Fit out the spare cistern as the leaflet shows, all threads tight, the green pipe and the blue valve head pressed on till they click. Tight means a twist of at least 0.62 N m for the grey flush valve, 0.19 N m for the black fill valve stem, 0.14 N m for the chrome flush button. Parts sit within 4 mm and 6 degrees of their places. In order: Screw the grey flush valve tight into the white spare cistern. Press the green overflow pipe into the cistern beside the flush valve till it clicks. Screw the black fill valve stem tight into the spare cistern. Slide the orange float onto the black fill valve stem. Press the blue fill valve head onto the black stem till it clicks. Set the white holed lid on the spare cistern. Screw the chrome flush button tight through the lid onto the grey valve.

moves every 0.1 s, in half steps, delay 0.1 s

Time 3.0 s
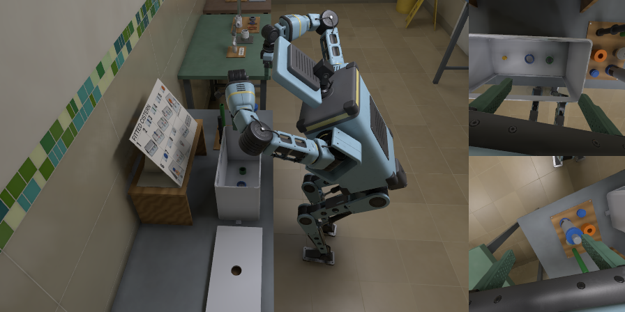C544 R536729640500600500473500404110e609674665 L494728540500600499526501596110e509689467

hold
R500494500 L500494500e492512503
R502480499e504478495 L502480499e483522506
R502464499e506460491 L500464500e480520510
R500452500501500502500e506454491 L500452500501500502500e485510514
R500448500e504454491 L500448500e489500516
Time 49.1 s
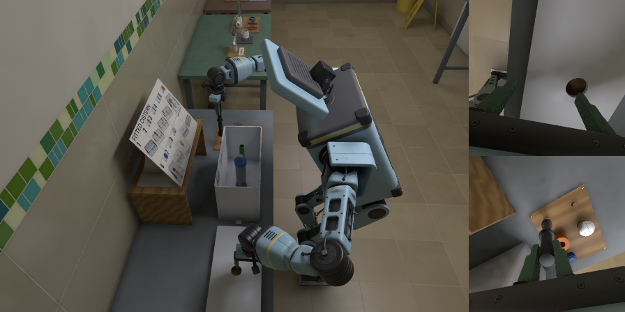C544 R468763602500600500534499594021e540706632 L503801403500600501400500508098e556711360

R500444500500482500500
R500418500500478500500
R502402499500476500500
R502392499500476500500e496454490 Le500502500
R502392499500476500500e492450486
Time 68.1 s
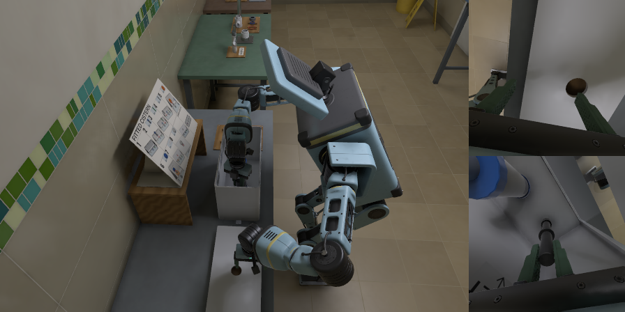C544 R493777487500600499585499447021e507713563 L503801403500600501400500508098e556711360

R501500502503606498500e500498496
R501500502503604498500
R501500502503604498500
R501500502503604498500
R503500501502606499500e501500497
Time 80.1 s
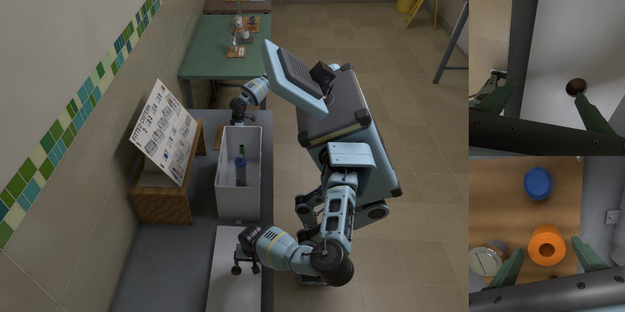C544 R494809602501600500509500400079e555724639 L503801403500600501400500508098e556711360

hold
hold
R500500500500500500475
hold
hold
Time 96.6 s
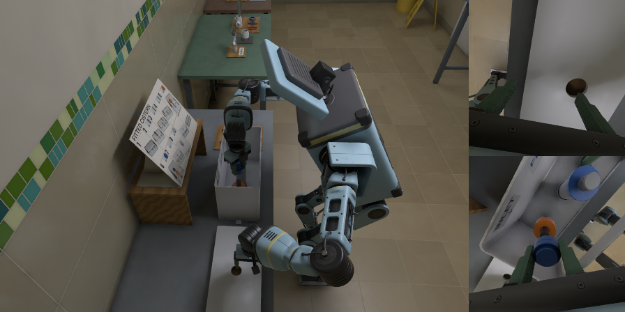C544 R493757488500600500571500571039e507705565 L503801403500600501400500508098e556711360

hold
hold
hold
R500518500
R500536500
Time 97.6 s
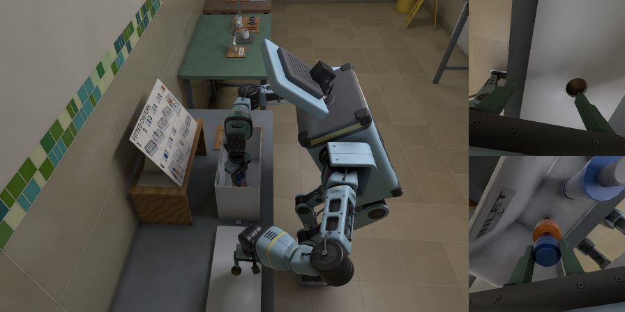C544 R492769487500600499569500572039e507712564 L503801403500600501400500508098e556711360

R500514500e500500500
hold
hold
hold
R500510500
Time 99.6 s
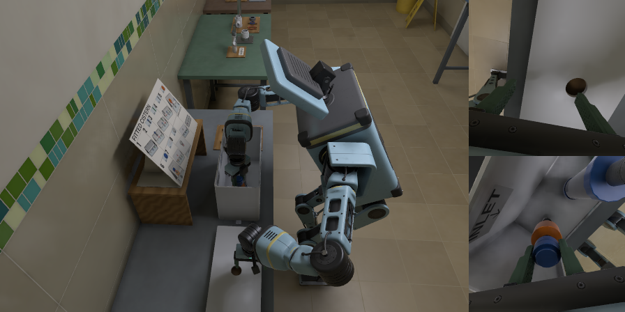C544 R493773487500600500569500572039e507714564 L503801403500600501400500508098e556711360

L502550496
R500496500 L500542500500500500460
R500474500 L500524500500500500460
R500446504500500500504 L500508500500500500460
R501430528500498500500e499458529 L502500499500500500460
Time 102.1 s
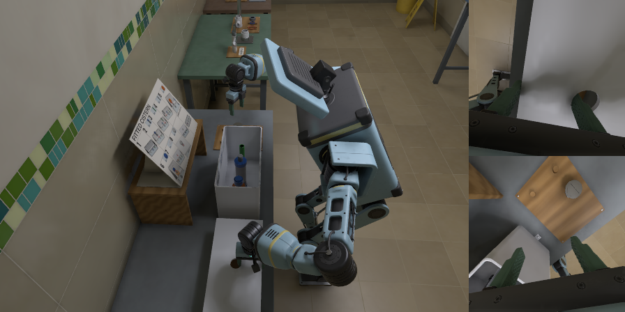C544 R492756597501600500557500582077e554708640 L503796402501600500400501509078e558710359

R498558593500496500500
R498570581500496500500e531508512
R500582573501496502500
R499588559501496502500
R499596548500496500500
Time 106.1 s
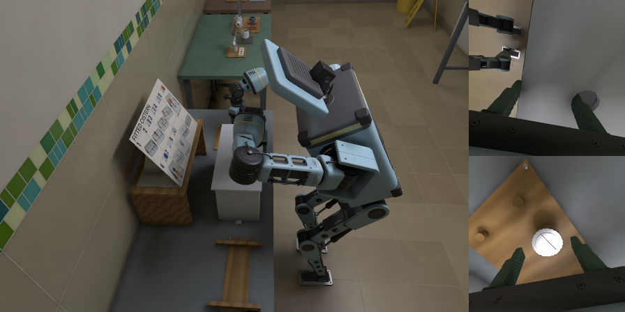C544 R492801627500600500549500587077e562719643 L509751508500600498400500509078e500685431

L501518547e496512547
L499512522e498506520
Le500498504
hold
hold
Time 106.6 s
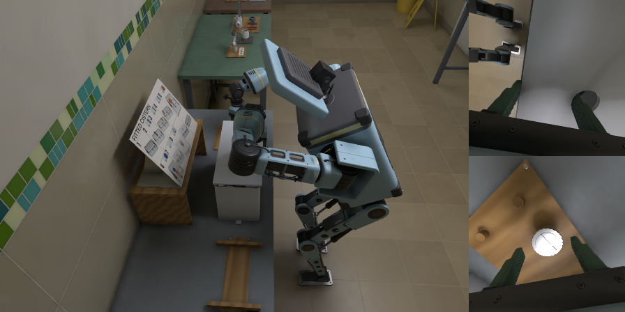C544 R492801627500600500549500587077e563719643 L510754516500600499400500508078e499688442

hold
hold
L496504500
L496512500
L498514501
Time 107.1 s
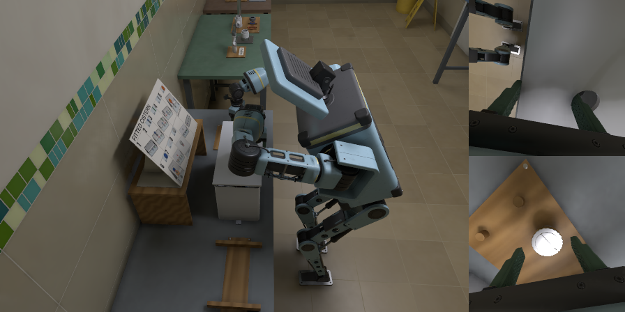C544 R492801627500600500549500587077e563719643 L509755516500600499400500508078e499688442

L498512501
L500510500
L500508500
L500504500
hold
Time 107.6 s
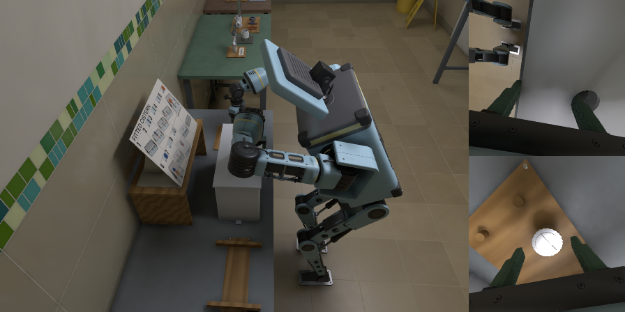C544 R492801627500600500549500587077e563719643 L509759517500600499400500508078e498691442

hold
R500516500501498502500 L500504500500500500513
R500530500
R500532500
R500526500500500500460 L500496500
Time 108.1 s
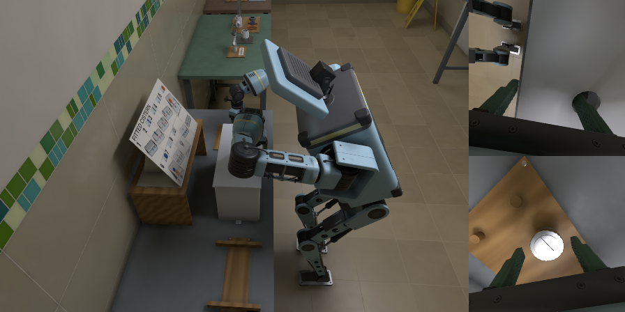C544 R492806627500600500549500587077e562720643 L509759517500600499400500508091e498691442

R502516499502500499460 L501476497500496500500
R500504500500500500460 L500452493500490500500e508464490
R500498500500500500460 L499440472500488500500e510460470
R500498500500500500490 L503436448500486500500e512462443
R499500498500498500490 L505448424500486500500
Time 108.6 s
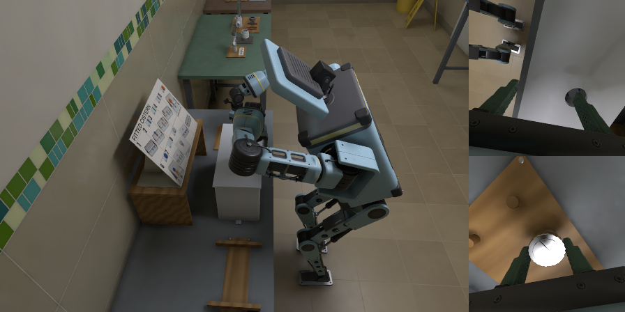C544 R492808628500600500549500587054e561721642 L509749512500600499400500501091e499685439

R499498498500500500490 L505462412500486500500
R500498500500500500500 L503474406500486500500
R500498500 L506480403499486498500
R500490500 L505484401497484499500e537494400
R500476500 L505488401498484501500e543500403
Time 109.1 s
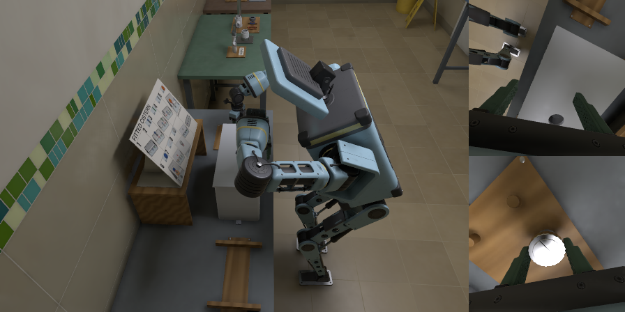C544 R492808627500600500548500588054e561721642 L511740488500600500401500487091e505681414

R500460500 L505492401500486500500e550508403
R500450500 L506494400499486498500e558512403
R500446500 L506496400497486499500e562520410
R502448499 L505498401497486499500e568526413
R502468499 L504498408500486500500e574526421
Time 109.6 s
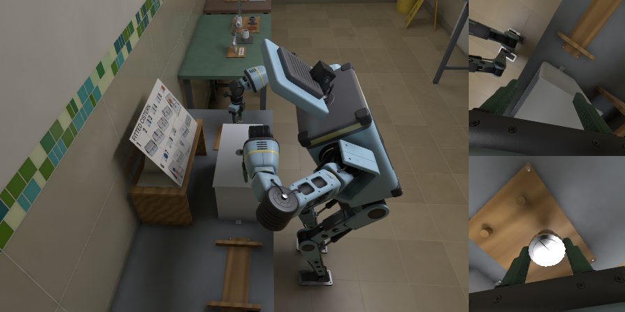C544 R492796627500600500548500588054e563718644 L512738460500600499404500474091e520684387

R501490502 L504498415500486500500
L503500432497486499500
L503500451497488499500
L501500476
L500500493500498500500
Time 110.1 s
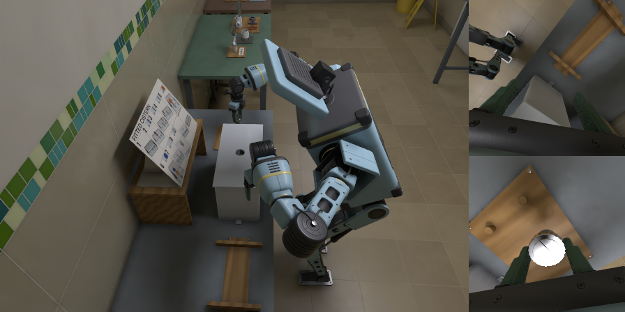C544 R492793627500600500548500588054e564716644 L514738442501600500407500462091e537691370

hold
hold
R499474498500488500500
R500444496500474500500
R501420490500468500500
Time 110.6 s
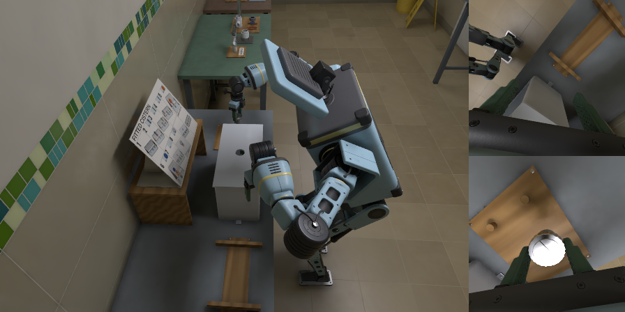C544 R492789627500600500542500591054e565716644 L513738441501600500408500462091e538691369

R502408480500466500500
R502406468500466500500
R501410457499466498500
R502416442499464498500e483474496
R504424430500464500500
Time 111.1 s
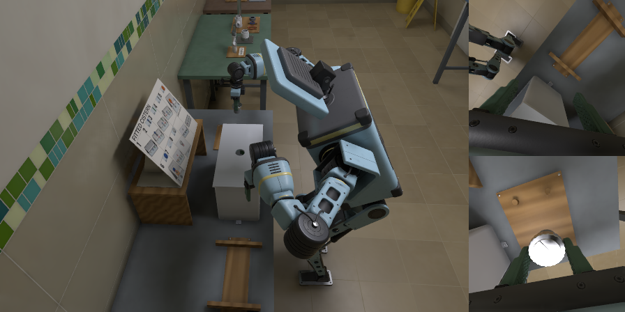C544 R492765619500600500511500599054e566710645 L514738441501600500408500462091e538691369

R503432421500466500500
R503442414500466500500
R503452409500464500500
R502458405499464498500
R503464402499464498500
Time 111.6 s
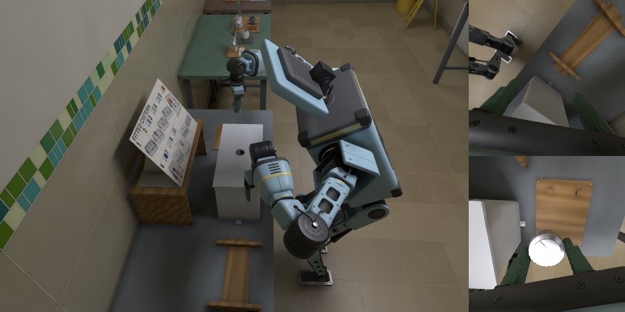C544 R493748596500600500477500597054e556705642 L513738441501600500408500462091e538691369

R503470402500466500500e440478464
R503474399500466500500
R504478396500466500500
R503484395500464500500
R501486396500464500500
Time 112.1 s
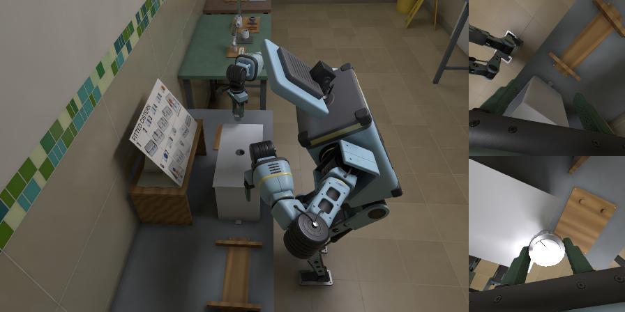C544 R494741568500600501446499584054e539701631 L514738441501600500408500462091e538691369

R502488397499466498500e437484433
R504492396497466499500e442482430
R503496395498464501500
R502498397500464500500
R502494400500466500500
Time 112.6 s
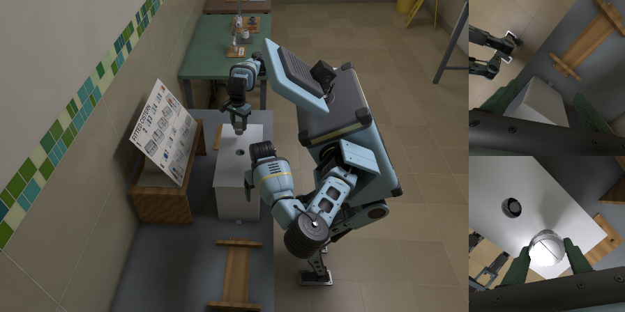C544 R494739539500600500421500561054e522698612 L514738441501600499408501462091e538691369

R503498409498468501500
R502500428498468501500
R502500450500472500500e484494458
R500500474500484500500
hold
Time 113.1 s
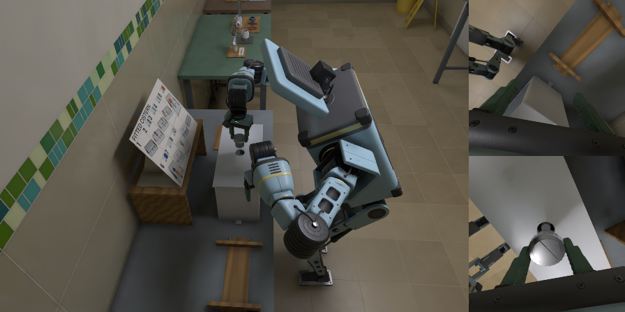C544 R495738519500600501407500536054e512697593 L513738441501600500408500462091e538691369

hold
hold
R500518500
R500538500
R501546502
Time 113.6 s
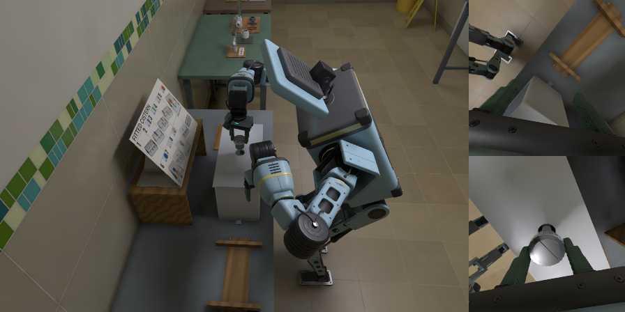C544 R495741518500600500407500536054e512698593 L514738441501600500408500462091e538691369

R501540502
R500534500
R500524500
R500512500
hold
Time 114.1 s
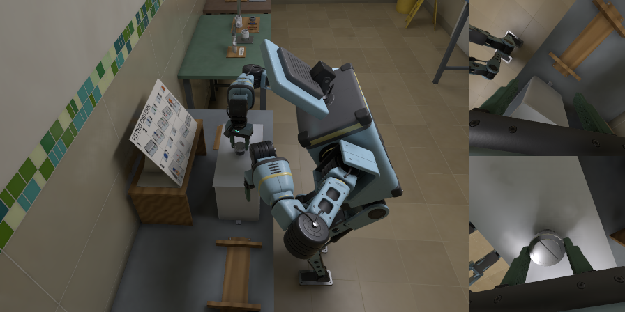C544 R495750519500600500407500536054e512704594 L513738441501600500408500462091e538691369

R500500500
hold
R500502500
R500508500
R500516500
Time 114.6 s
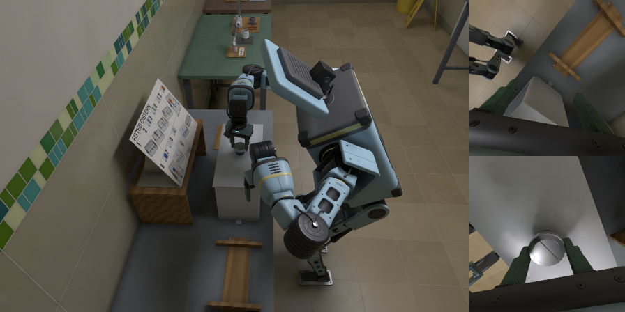C544 R495751519500600500407500536054e512704594 L513738441501600500408500462091e538691369

R500518500
R500516500
R500516500
R500514500
hold
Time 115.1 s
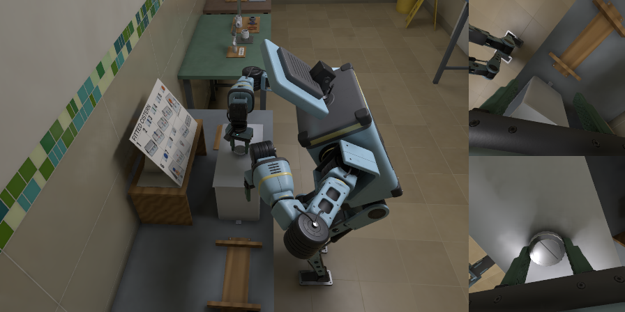C544 R495755519500600500407500536054e512707594 L514738441501600500408500462091e538691369

hold
hold
R500504500500546500500e500494500
R500502500500592500500
R500502500500608500500
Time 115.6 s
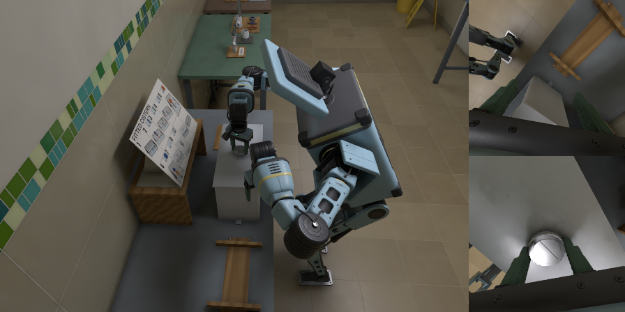C544 R495755519500600500418500557054e512706594 L514738441501600500408500462091e538691369

R498502501500610500500e501496502
R498502501500610500500
R500502500500608500500
R500502500500610500500e500496500
R498502501500610500500
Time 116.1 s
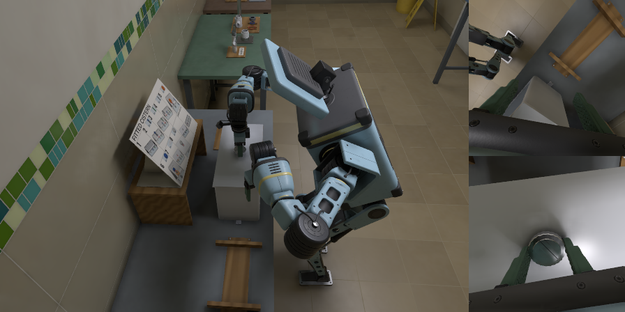C544 R495755519500600500507500600054e512706594 L514738441501600500408500462091e538691369

R498502501500608500500
R498502501501608502500
R498502501501610502500e500494500
R498502501500610500500
R498502501501610502500
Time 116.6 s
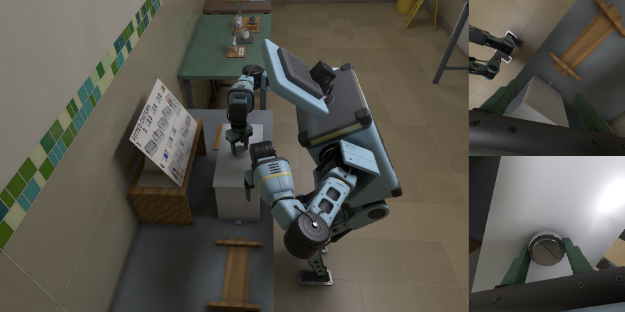C544 R495755518501600500590500544054e512705594 L514738441501600500408500462091e538691369

R500502500501608502500e500494500
R498502501500610500500
R498502501500610500500
R500502500501610502500
R500502500501608502500e501492502
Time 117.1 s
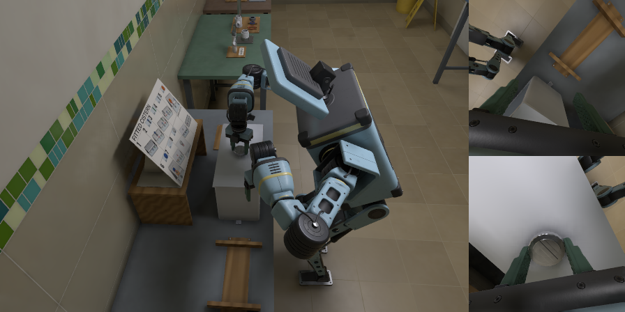C544 R495755518500600500584500445054e512704594 L514738441501600500408500462091e538691369

R498502501500610500500
R500502500500610500500
R500502500501610502500e500494500
R500502500500608500500
R500502500500610500500
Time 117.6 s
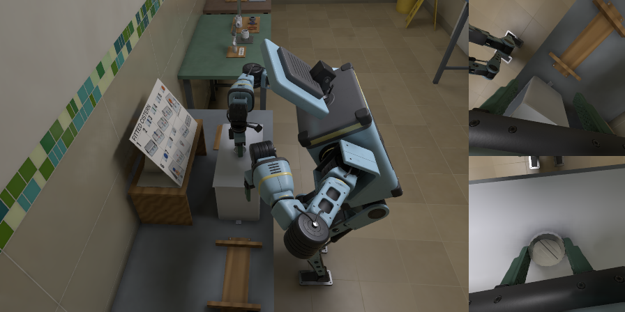C544 R495755519500600500496500400054e512703594 L514738441501600500408501462091e538691369

R500502500500610500500e501492502
R500502500500610500500
R500502500500610500500
R500502500500608500500
R500502500500600500500e500494500
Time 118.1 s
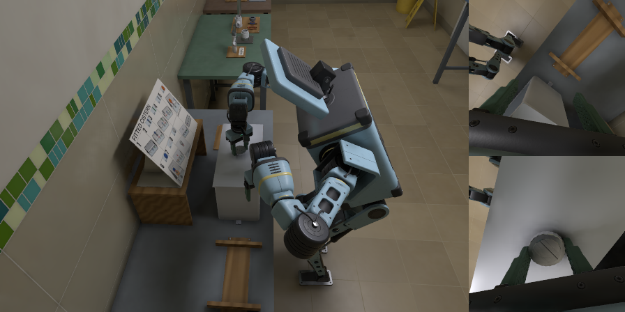C544 R495756519500600500411500454054e512702594 L514738441501600500408500462091e538691369

R500502500500562500500
R500502500500522500500
hold
hold
R500502500500500500510
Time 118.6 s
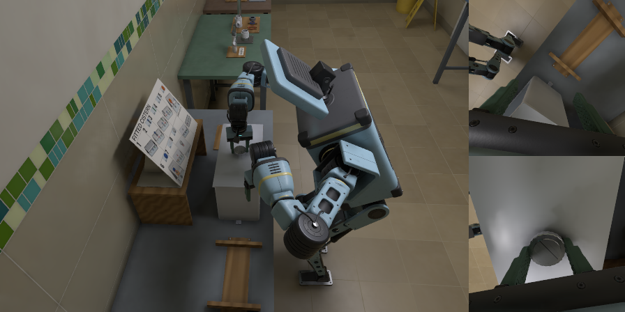C544 R495756519500600500400500490054e512701594 L514738441501600500408500462091e538691369

hold
hold
hold
R500500500500492500500
R500500500500454500500
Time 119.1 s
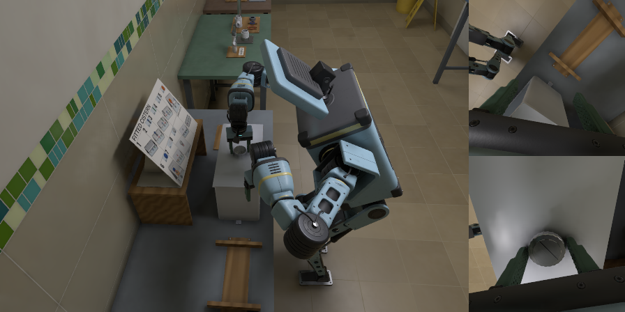C544 R495756519500600500401500490064e512701594 L513738441501600500408500462091e538691369

R500500500500412500500
R500500500500394500500e500502500
R500498500500392500500
R500498500500392500500
R500500500500390500500e500502500
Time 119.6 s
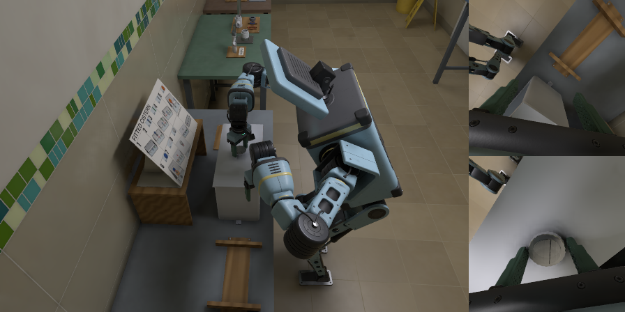C544 R495756519500600500443500418064e512702594 L513738441501600500408500462091e538691369

R500500500500390500500
R500500500501390502500
R500500500500392500500
R500500500502392499500e499502498
R500500500500390500500
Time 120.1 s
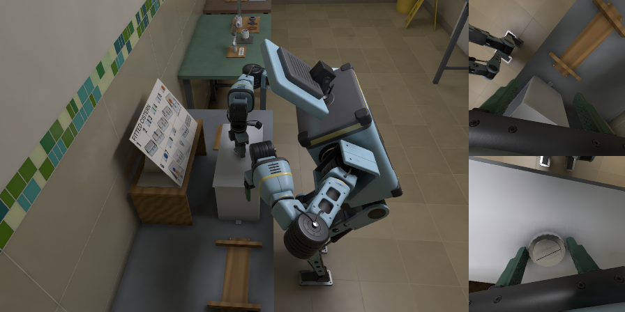C544 R495756519500600500542500409064e512704594 L514738441501600500408500462091e538691369

R500500500500392500500e500500500
R498500501500390500500
R500500500501390502500
R500500500501390502500e500502500
R500500500500392500500
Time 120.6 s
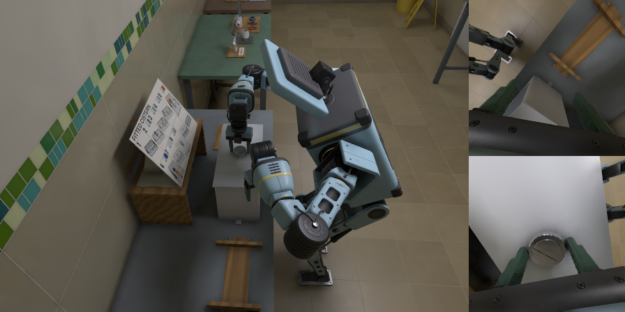C544 R495756519500600500600500490064e512705594 L513738441501600500408500462091e538691369

R500500500502392499500
R500500500502392499500e500496500
R499498498500392500500
R500500500500390500500
R500502500500390500500
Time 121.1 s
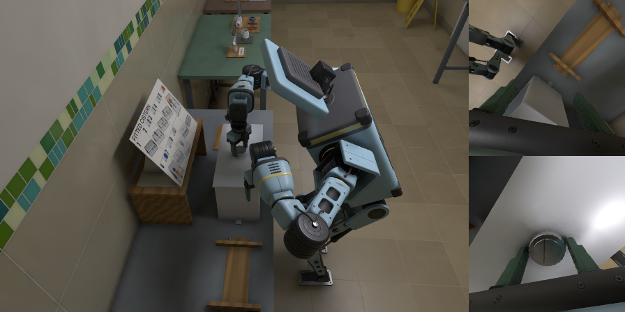C544 R495755519500600500559500581064e512705594 L514738441501600500408500462091e538691369

R500500500500390500500e500500500
R500498500500390500500
R500498500500398500500
R500500500500438500500
R500500500500478500500
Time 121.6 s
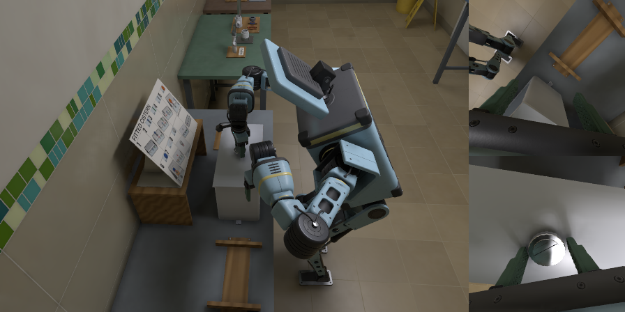C544 R495755519500600500467500594064e512706594 L514738441501600500408500462091e538691369

hold
hold
R500500500500500500460
R500500500500500500460
R500500500500500500460
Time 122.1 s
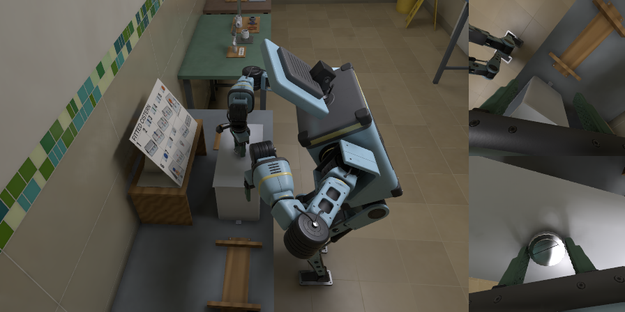C544 R495755518500600500463500593054e512706594 L513738441501600500408500462091e538691369

R500500500500500500490
R500500500500526500490
R500502500500570500490e500494500
R500502500500600500500
R500502500500608500500
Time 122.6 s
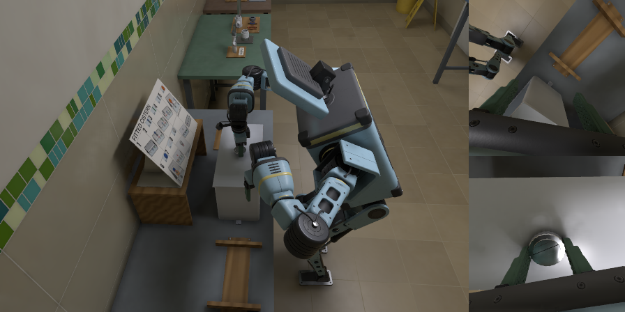C544 R495755518500600500497500600054e512706594 L514738441501600500408500462091e538691369

R500502500500608500500e500494500
R500502500500610500500
R500502500500610500500
R500502500500610500500
R500502500498610501500e501496502
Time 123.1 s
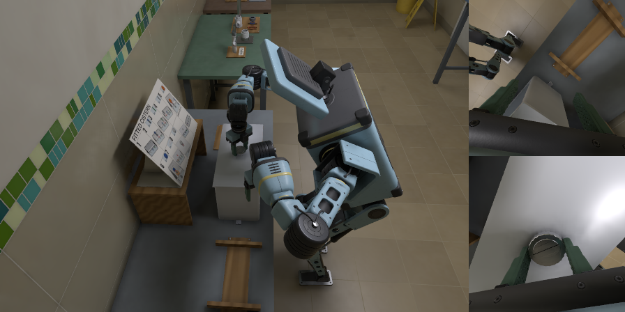C544 R495756519500600500584500554054e512705594 L514738441501600500408500462091e538691369

R500502500498608501500
R499502498500608500500
R499502498500608500500
R500502500499610503500e500496500
R500502500501612502500
